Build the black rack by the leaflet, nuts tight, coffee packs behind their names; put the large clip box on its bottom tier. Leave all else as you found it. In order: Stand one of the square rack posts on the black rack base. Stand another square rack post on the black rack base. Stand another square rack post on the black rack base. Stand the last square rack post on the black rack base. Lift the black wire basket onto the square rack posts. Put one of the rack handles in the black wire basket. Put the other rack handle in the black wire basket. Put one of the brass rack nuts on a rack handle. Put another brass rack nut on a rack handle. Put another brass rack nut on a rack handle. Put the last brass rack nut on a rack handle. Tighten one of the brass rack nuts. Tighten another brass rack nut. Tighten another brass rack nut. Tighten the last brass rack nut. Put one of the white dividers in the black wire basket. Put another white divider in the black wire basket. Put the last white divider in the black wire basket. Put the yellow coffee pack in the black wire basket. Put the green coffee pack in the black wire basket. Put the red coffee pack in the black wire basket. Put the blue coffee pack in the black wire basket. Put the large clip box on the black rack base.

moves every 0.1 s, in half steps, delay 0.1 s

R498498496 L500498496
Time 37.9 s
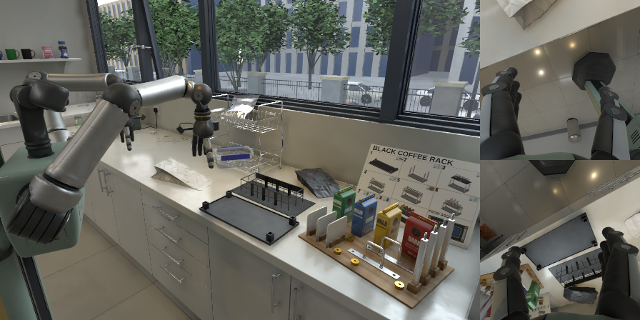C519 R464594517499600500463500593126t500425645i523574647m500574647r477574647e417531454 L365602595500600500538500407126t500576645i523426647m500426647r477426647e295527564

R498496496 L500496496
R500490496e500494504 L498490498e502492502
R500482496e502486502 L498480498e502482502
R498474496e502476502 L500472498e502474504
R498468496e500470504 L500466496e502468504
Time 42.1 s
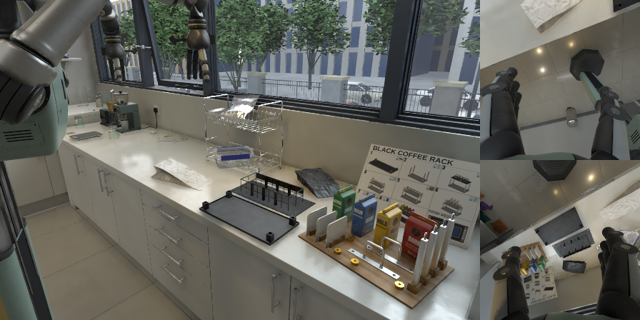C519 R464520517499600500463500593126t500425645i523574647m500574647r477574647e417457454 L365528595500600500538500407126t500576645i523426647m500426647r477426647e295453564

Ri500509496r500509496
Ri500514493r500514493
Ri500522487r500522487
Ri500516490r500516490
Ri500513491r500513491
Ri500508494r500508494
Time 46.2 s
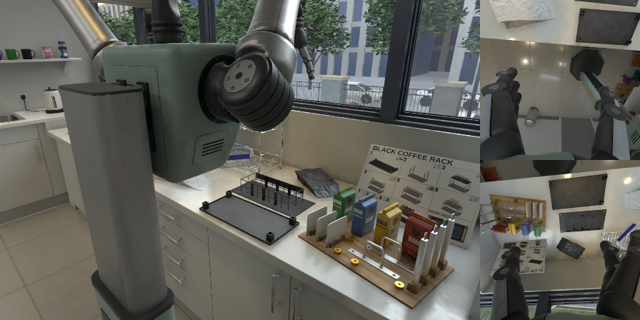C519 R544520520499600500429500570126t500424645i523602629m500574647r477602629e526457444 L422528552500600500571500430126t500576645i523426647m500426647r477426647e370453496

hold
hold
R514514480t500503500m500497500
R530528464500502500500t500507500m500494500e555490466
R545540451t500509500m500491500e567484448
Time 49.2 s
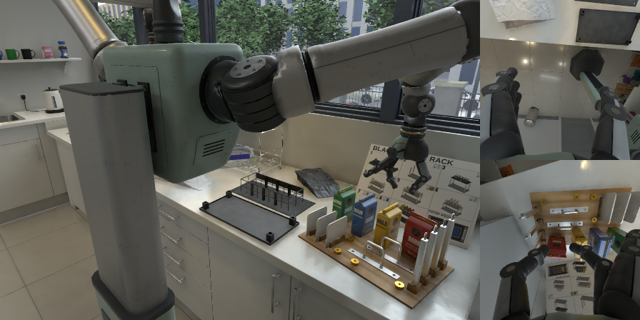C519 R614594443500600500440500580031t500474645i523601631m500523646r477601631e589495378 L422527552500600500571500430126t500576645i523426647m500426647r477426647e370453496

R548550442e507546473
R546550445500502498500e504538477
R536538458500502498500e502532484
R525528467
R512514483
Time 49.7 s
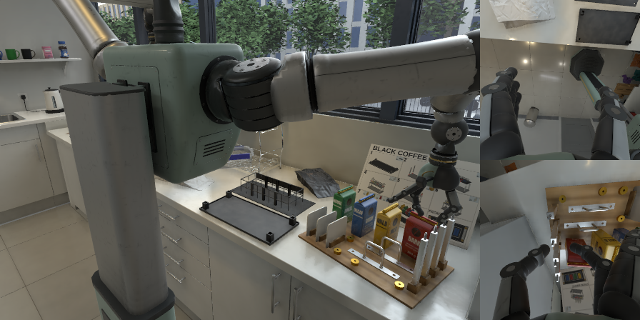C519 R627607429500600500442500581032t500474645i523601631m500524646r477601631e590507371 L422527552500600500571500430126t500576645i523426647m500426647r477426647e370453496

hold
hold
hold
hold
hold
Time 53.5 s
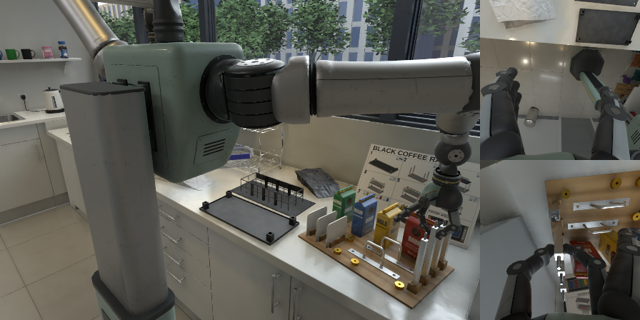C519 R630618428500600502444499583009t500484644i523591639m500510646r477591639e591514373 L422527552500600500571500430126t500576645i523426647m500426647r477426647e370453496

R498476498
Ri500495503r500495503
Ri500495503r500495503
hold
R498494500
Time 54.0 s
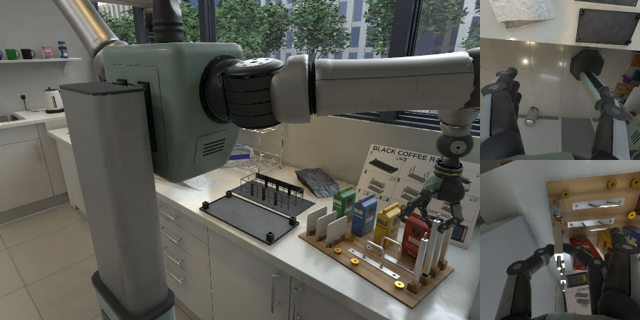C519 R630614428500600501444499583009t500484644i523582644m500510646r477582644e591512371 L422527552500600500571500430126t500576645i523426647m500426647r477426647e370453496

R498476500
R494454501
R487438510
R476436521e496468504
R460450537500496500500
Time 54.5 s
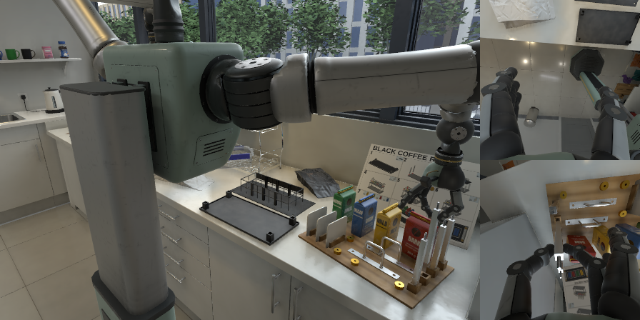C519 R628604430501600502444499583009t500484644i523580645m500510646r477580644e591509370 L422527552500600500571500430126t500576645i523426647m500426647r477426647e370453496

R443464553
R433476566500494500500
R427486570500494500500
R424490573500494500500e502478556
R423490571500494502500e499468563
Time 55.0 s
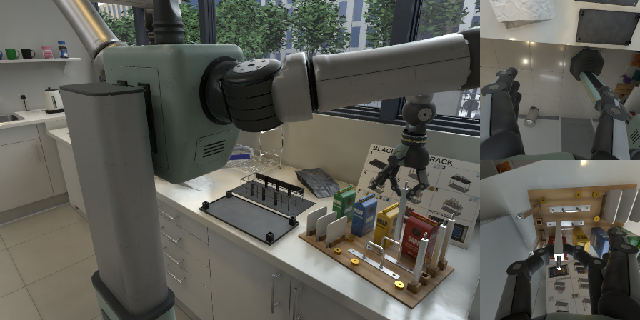C519 R612597446501600501440499580009t500484644i523580645m500510646r477580645e591505376 L422527552500600500571500430126t500576645i523426647m500426647r477426647e370454495

R423486571502494502500
R425488569502496500500
R425490571502494500500
R427490570500494502500e492490571
R425488571500494502500e488490574
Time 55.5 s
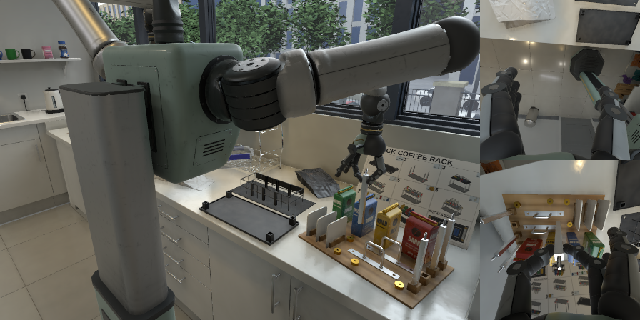C519 R591594466501600502436499576009t500484644i523580645m500510646r477580645e590500393 L422527552500600500571500430126t500576645i523426647m500426647r477426647e370453496

R425488571502494500500e484492574
R425490569502494500500e478490577
R425488569502494502500e470476578
R427488570e465476580
R429488568502496500500e464490578
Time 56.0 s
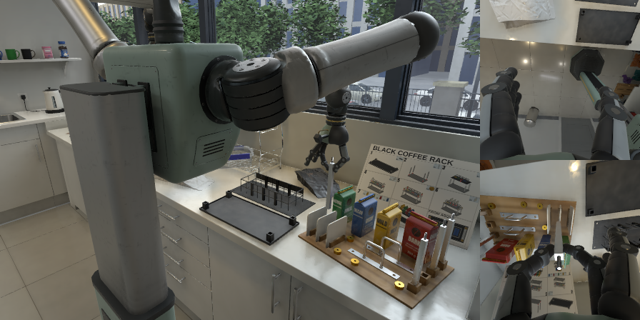C519 R571592486500600502432498573009t500484644i523580645m500510646r477580645e585496413 L422527552500600500571500430126t500576645i523426647m500426647r477426647e370453496

R427490569502494500500e460494577
R427490569502494500500e456496575
R433496564502494500500
R442510555502494500500
R458534537
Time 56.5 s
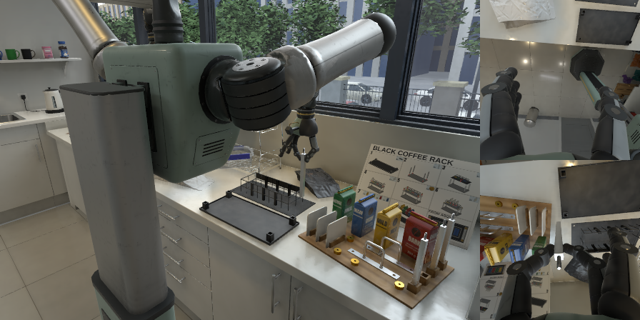C519 R553590503500600503428498570009t500484644i523580645m500510646r477580645e573494434 L422528552500600500571500430126t500576645i523426647m500426647r477426647e370453496

R474558521
R489578509
R498584500
R500570496
R500548496
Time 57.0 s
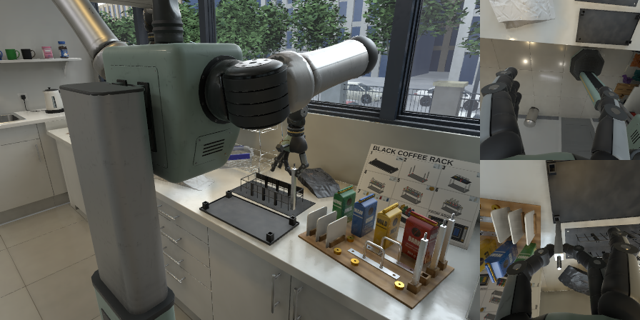C519 R547609510500600503428498569009t500484644i523580645m500510646r477580645e569505444 L422527552500600500571500430126t500576645i523426647m500426647r477426647e370453495

R500524496
hold
hold
hold
hold
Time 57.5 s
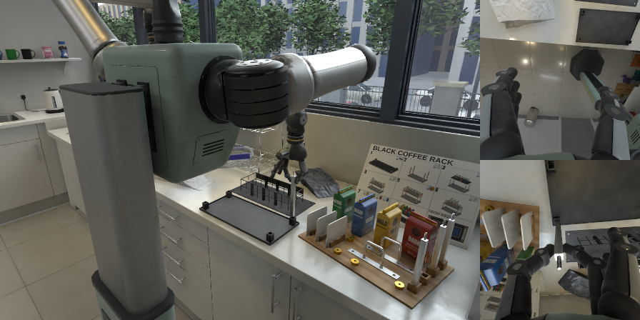C519 R546614510500600504427498569009t500484644i523580645m500510646r477580645e569510444 L422528552500600500571500430126t500576645i523426647m500426647r477426647e370453495

hold
R502498496
hold
hold
hold
R501500492
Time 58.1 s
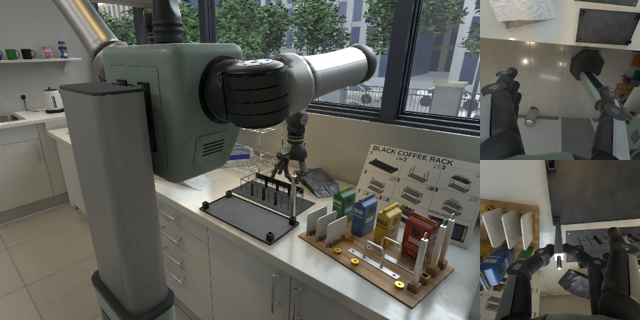C519 R547614510500600504427497569009t500484644i523580645m500510646r477580645e569510444 L422528552500600500571500430126t500576645i523426647m500426647r477426647e370453495

R501502488
R499502488
hold
hold
hold
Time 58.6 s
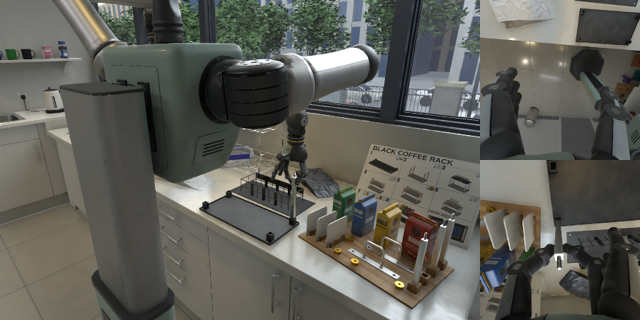C519 R547615508500600504427497569009t500484644i523580645m500510646r477580645e570510443 L422527552500600500571500430126t500576645i523426647m500426647r477426647e370453495

R500498498500502500500
R500500498500504500500
R500500498500504500500
hold
R500502496
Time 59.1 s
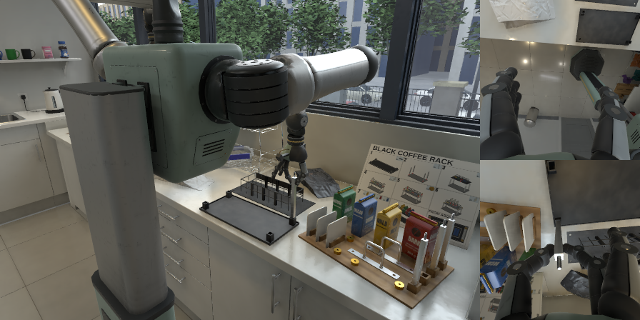C519 R547615509500600503429498570009t500484644i523580645m500510646r477580645e570510444 L422528552500600500571500430126t500576645i523426647m500426647r477426647e370453495

R500506496t500512495m500483493
R500508496
R500508496
hold
R502500498
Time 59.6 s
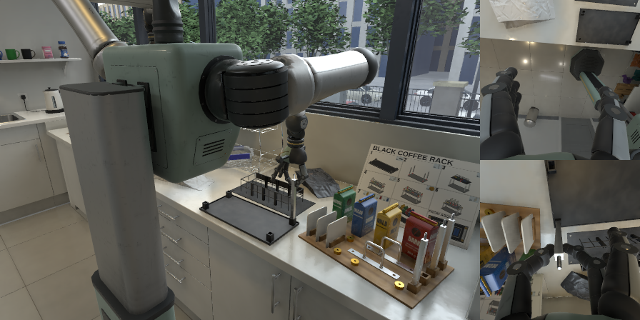C519 R547617508500600503429498570009t500484644i523580645m500510646r477580645e570512444 L422528552500600500571500430126t500576645i523426647m500426647r477426647e370453495

hold
hold
R500506498
R500514498
R500518498498500500500
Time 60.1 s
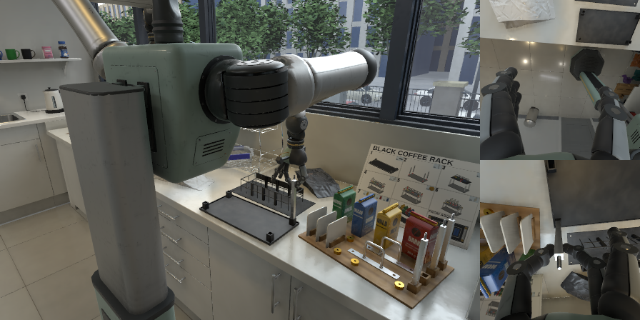C519 R547619509500600503429498570009t500484644i523580645m500510646r477580645e570512444 L422528552500600500571500430126t500576645i523426647m500426647r477426647e370453495

R502518498
R500518498
R500516498500500502500t500509496m500487494
R500508498t500503499m500495498
Rt500499500m500501500
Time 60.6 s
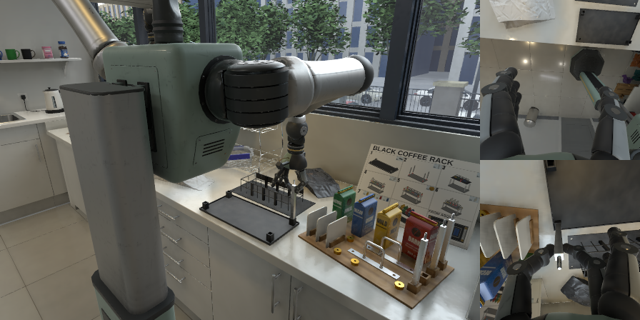C519 R547623509499600502429498571009t500484644i523580645m500511646r477580645e569516445 L422528552500600500571500430126t500576645i523426647m500426647r477426647e370453495

hold
Rt500499500
Rt500499500m500501500
Rt500497500m500503500
Rt500492500i500507496m500509500r500507496
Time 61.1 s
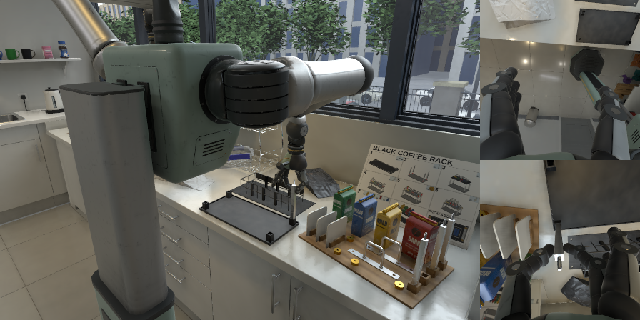C519 R547624509499600502429498571013t500482644i523580645m500513647r477580645e569516445 L422528552500600500571500430126t500576645i523426647m500426647r477426647e370453496

Rt500490500i500513492m500511499r500513492
Rt500492501i500517489m500509500r500517489
Rt500496500i500515489r500515489
Rt500500501i500510492r500510492
R500494496t500501500i500506495r500506495
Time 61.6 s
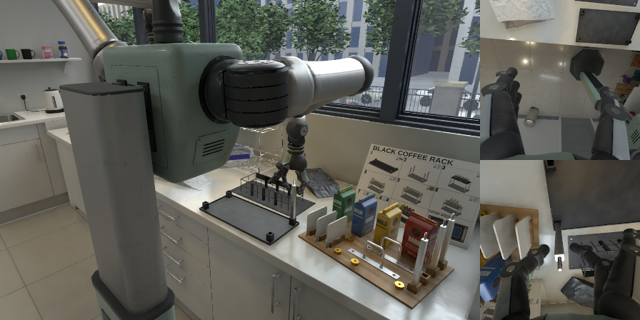C519 R547624509499600502429498570033t500473645i523597634m500524647r477597634e569516445 L422528552500600500571500430126t500576645i523426647m500426647r477426647e370453495

R500476496i500504497r500504497
R500454498
R500440498
R502432496
R509430491500502500500
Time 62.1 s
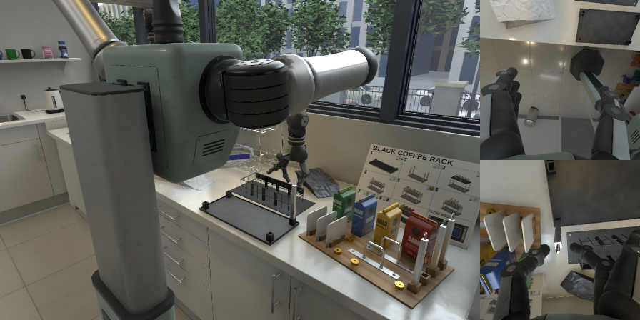C519 R547613509499600503429498570032t500474645i523602630m500524647r477602630e570511444 L422528552500600500571500430126t500576645i523426647m500426647r477426647e370453495

R520436482
R548460458500504500500e526466459
R574484439498504500500e538478441
R585496430498504500500
R587498428500504500500
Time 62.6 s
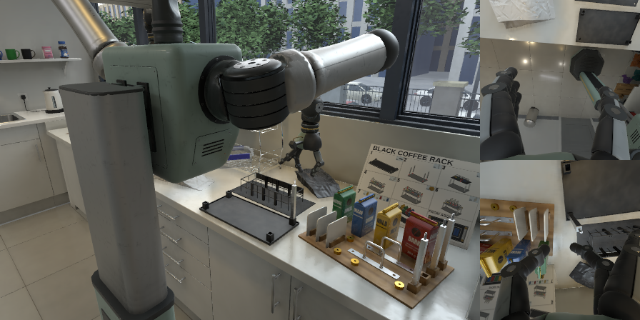C519 R559602499499600502431498572032t500474645i523602630m500524647r477602630e576502433 L422528552500600500571500430126t500576645i523426647m500426647r477426647e370453495

R585496432500504500500
R585496430498504500500
R583498432498504500500e525496435
R583498432500504500500e521494435
R585496430500504498500e517496438
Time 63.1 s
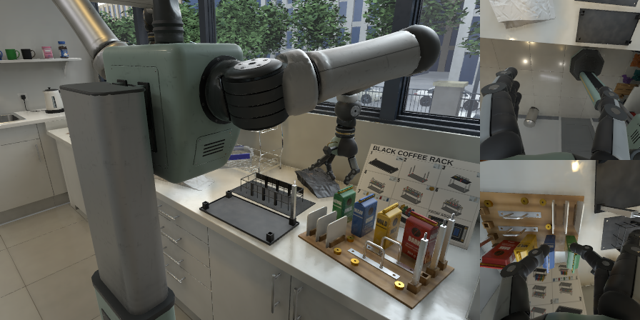C519 R583602481499600502434498575032t500474645i523602630m500524647r477602630e586502413 L422527552500600500571500430126t500576645i523426647m500426647r477426647e370453495

R585496430500504498500e513498440
R585498430500506500500e510500447
R585498430
R585496432500504498500
R585496430498504498500
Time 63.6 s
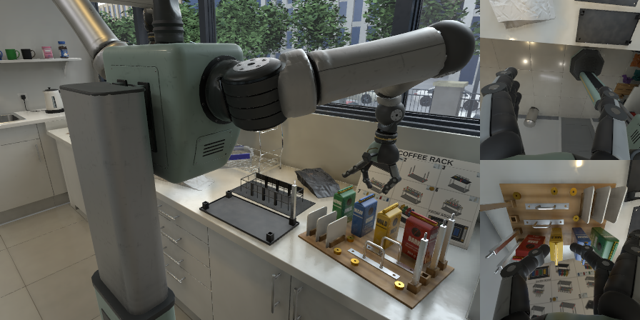C519 R607601463499600502437498578032t500474645i523602630m500524647r477602630e590501396 L422527552500600500571500430126t500576645i523426647m500426647r477426647e370453496

R583496430498504500500
R581498433500504500500
R583498432500506498500e500498482
R581498435e501504492
R574504443500504498500e504520496
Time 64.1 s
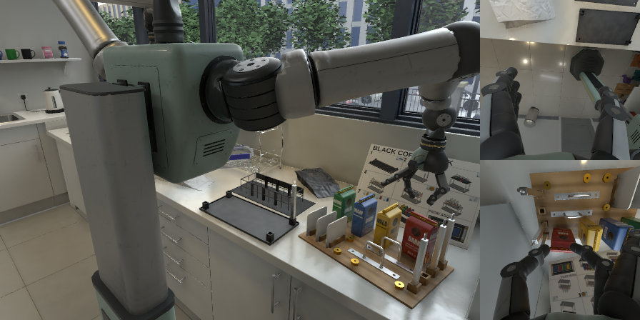C519 R630601444500600502441498580032t500474645i523602630m500524647r477602630e591502386 L422527552500600500571500430126t500576645i523426647m500426647r477426647e370453496

R561518449e504526502
R533532470500502498500e503524510
R509538489500502498500e503524512
R498524498e503520508
Re501504506
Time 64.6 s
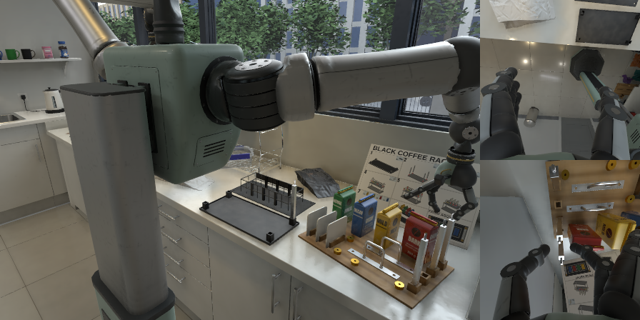C519 R641608436500600501442499582032t500474645i523602630m500524647r477602630e592508386 L422527552500600500571500430126t500576645i523426647m500426647r477426647e370454495

hold
R498496498500500500500
hold
hold
hold
hold
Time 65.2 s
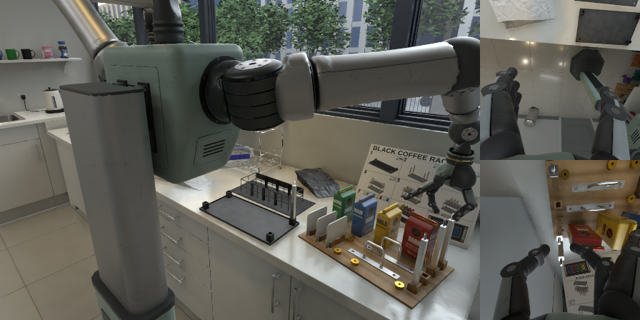C519 R641608436500600501443499582032t500474645i523602630m500524647r477602630e592508386 L422527552500600500571500430126t500576645i523426647m500426647r477426647e370454495

R496498500
R494498501
hold
hold
hold
R500518498e501520512
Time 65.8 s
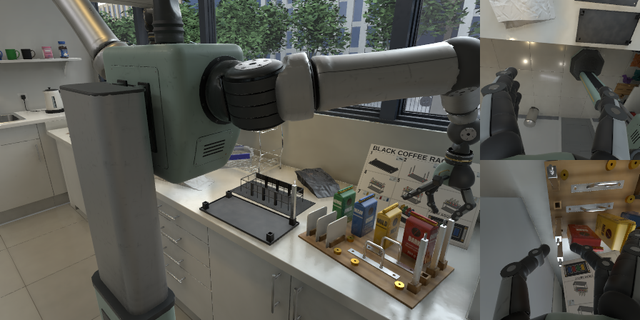C519 R641608436500600501442499582032t500474645i523602630m500524647r477602630e592508386 L422527552500600500571500430126t500576645i523426647m500426647r477426647e370454495

R502538498e503534512
R500552498e502540514
R500552500
R498544498
R500526500
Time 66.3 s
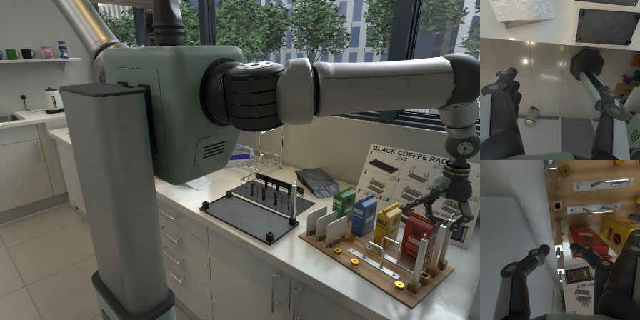C519 R641619436499600501442499582032t500474645i523602630m500524647r477602630e592516388 L422528552500600500571500430126t500576645i523426647m500426647r477426647e370454495

R496516496
hold
R498498498
Rt500502500m500498500
Rt500505500m500495500
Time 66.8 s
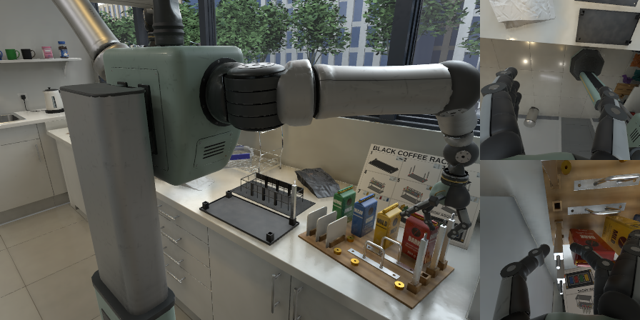C519 R641623436500600501443499582032t500474645i523602630m500524647r477602630e592518389 L422527552500600500571500430126t500576645i523426647m500426647r477426647e370454495

Rt500505500
Rt500505500m500495500
Rt500505500m500495500
Rt500505500m500495500
Rt500505500m500495500
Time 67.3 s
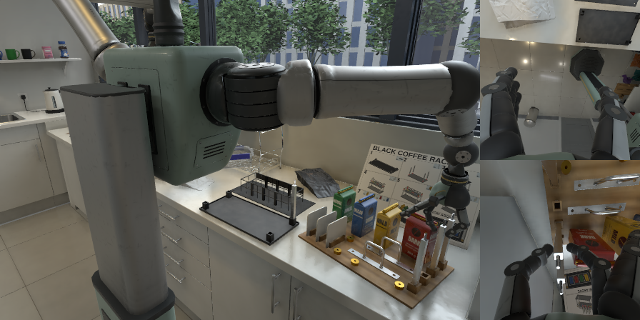C519 R641623436500600501442499582021t500480645i523602630m500518647r477602630e592518389 L422527552500600500571500430126t500576645i523426647m500426647r477426647e370454495

Rt500505500m500495500
Rt500505500m500495500
Rt500503500m500497500
Rt500504498m500492497
Rt500508496i500497503m500485493r500497503
R498496498t500512494i500493506m500480490r500493506
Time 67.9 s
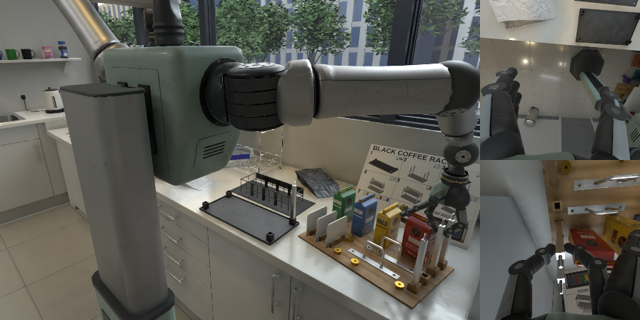C519 R641623436500600501442499582010t500485645i523602630m500513647r477602630e592518389 L422527552500600500571500430126t500576645i523426647m500426647r477426647e370454495

R498480498i500492507r500492507
R498462498t500513495i500493506m500481491r500493506
R498456498t500512495i500493505r500493505
R498460498498500500500
R498474500
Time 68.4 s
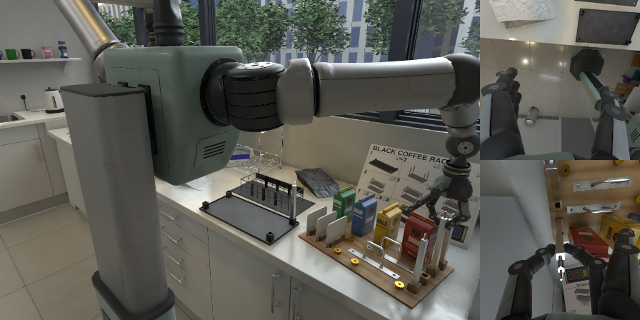C519 R641617436500600501442499582009t500486644i523593637m500512646r477593637e592515387 L422527552500600500571500430126t500576645i523426647m500426647r477426647e370454495

hold
Ri500501499r500501499
hold
R498494498
R498474498500492500500
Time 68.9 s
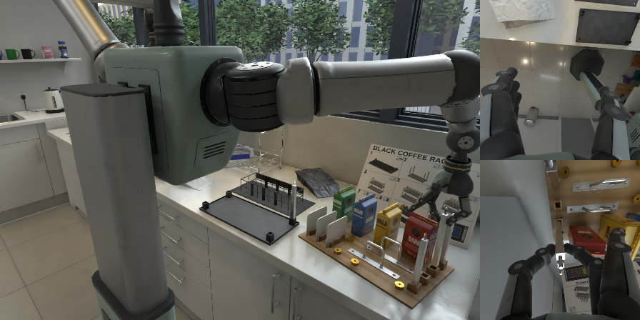C519 R641614436500600500442499582009t500486644i523584643m500512646r477584643e592514387 L422527552500600500571500430126t500576645i523426647m500426647r477426647e371454495

R494454499502484500500
R482440504500476500500
R467438510500470500500
R444452522500468500500
R425470529500466500500
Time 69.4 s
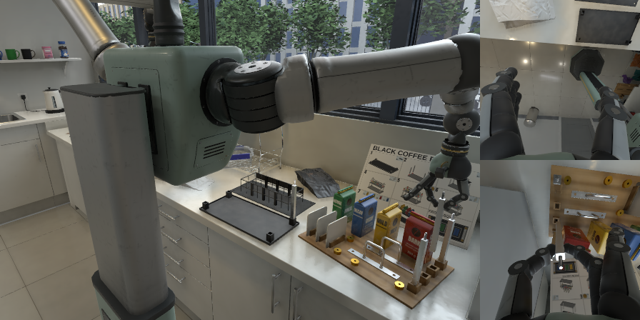C519 R636601438500600501427499568009t500486644i523584643m500512646r477584643e592507384 L422527552500600500571500430126t500576645i523426647m500426647r477426647e370454495

R411486534500466500500
R403494537500466502500e498488498
R402494537500466502500e497482508
R402494537500466502500
R403496537500466502500
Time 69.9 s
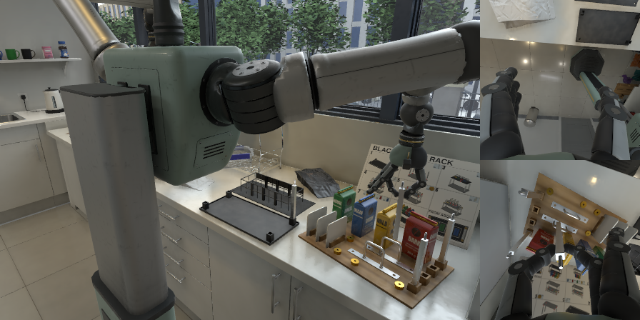C519 R611598448500600501409499541009t500486644i523584643m500512646r477584643e591502381 L422527552500600500571500430126t500576645i523426647m500426647r477426647e371454495

R402496537500466502500
R402496537500466502500
R402496537500466502500
R403496537500468502500e495486549
R402496537500468502500
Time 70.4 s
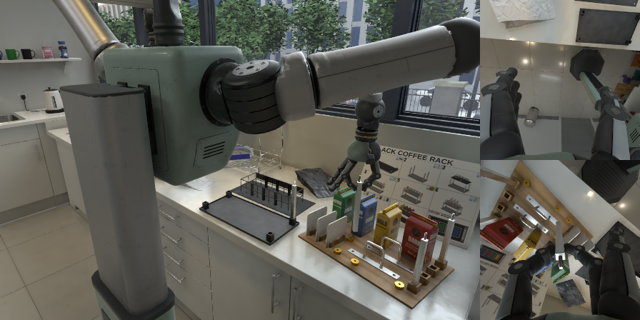C519 R587598457499600500401499512008t500486644i523584643m500512646r477584643e590501388 L422527552500600500571500430126t500576645i523426647m500426647r477426647e371454495

R400494537500466502500
R403496535500466502500
R403496535500466502500
R402496537500466502500e478488575
R403496537500466502500e472484578
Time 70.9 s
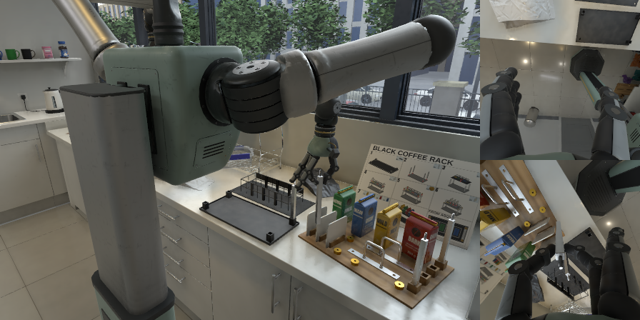C519 R557597469498600499403498477008t500486644i523584643m500512646r477584643e587498405 L422528552500600500571500430126t500576645i523426647m500426647r477426647e371454495

R402494537500466502500
R401494535500466502500
R405498535500466502500
R415508532502466502500
R430524524502466502500
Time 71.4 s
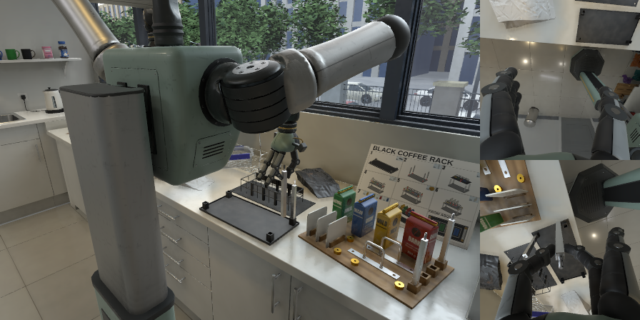C519 R531597480497600498415497447008t500486644i523584643m500512646r477584643e578496427 L422528552500600500571500430126t500576645i523426647m500426647r477426647e371454495

R457552513502466502500
R482572504500470502500e488540534
R496568498500480502500e493536523
R500550496502490500500
R502526496502496500500
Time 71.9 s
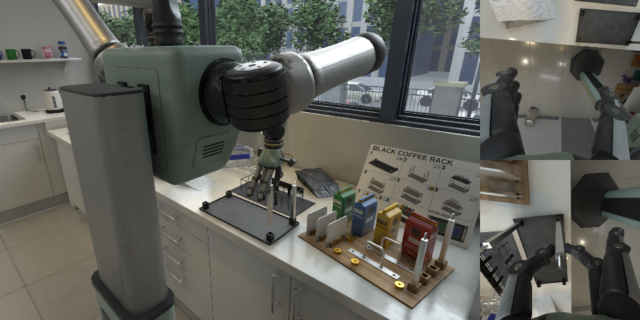C519 R523612483496600498431496427008t500486644i523584643m500512646r477584643e572503439 L422527552500600500571500430126t500576645i523426647m500426647r477426647e371454495

hold
hold
hold
hold
hold
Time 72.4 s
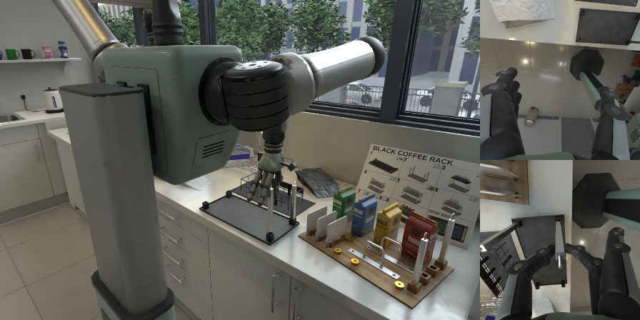C519 R523614483497600498432496427008t500486644i523584643m500512646r477584643e572506440 L422528552500600500571500430126t500576645i523426647m500426647r477426647e370454495

hold
R502500496
hold
hold
hold
R502500496
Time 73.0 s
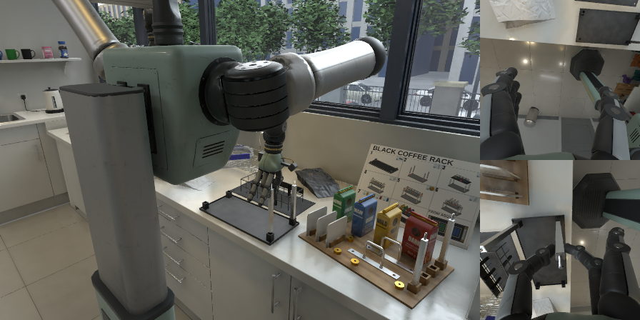C519 R523614483497600498432496427008t500486644i523584643m500512646r477584643e572506440 L422528552500600500571500430126t500576645i523426647m500426647r477426647e370454495

R501504494
hold
R500500496
R500502496
R500506496
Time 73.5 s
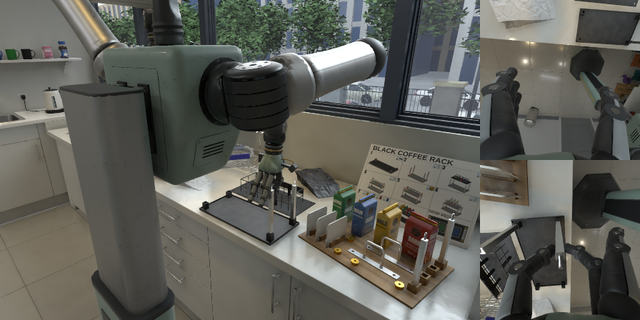C519 R523615482497600498432496427008t500486644i523584643m500512646r477584643e573506440 L422528552500600500571500430126t500576645i523426647m500426647r477426647e370454495

R500508498
R500508498
hold
hold
hold
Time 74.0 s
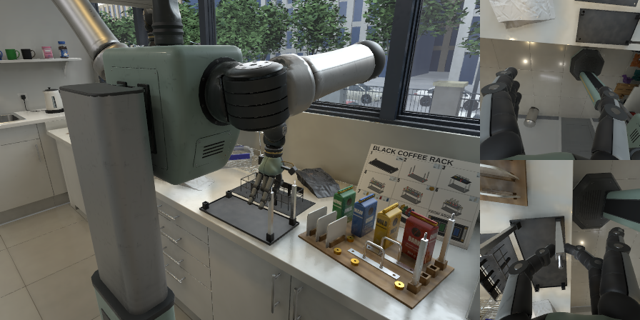C519 R523617482496600498432496427008t500486644i523584643m500512646r477584643e572508440 L422528552500600500571500430126t500576645i523426647m500426647r477426647e370454495

R500508498
R500516498
R500518498
R500518498
R500518498
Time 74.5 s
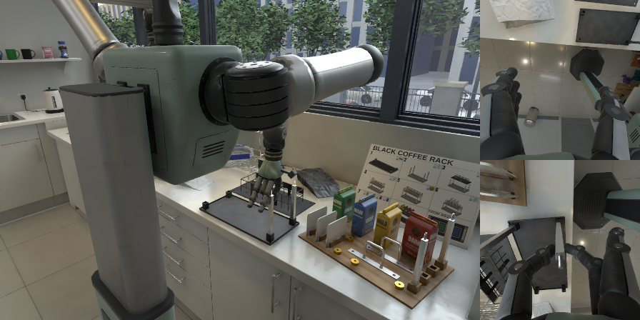C519 R523620482497600498432496427008t500486644i523584643m500512646r477584643e572510441 L422528552500600500571500430126t500576645i523426647m500426647r477426647e370454495

R500516498500500500500t500509497i500504498m500485494r500504498
R500510498t500503499i500501499m500495498r500501499
Rt500499500i500499500m500501500r500499500
Ri500499501r500499501
Rt500499500i500497502r500497502
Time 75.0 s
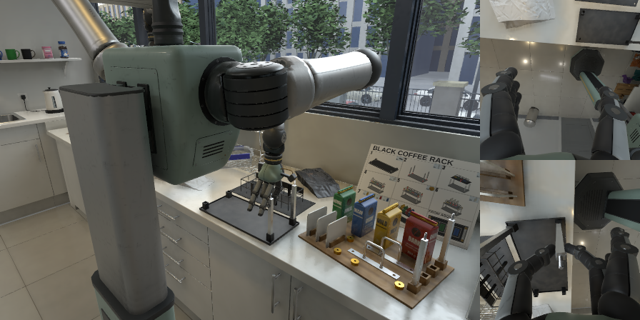C519 R523623482497600498432496427011t500485645i523584643m500514647r477584643e572512442 L422527552500600500571500430126t500576645i523426647m500426647r477426647e370454495

Rt500499500m500500499
Rt500496500i500503498m500503500r500503498
R500498496t500492500i500510494m500508500r500510494
Rt500490500i500513492m500511500r500513492
Rt500493500m500508500
